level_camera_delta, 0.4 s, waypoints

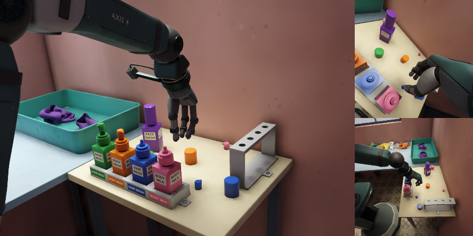R -16 323 737, -13 97 -20, 51 24 83, 26, tips 15 26 124, 24 67 125, 6 68 125. Base. Camera 1269, -3 35 93, 100 7 0

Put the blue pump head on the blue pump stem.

R534598486497513504501t500499500i500500500m500500500 B500500500
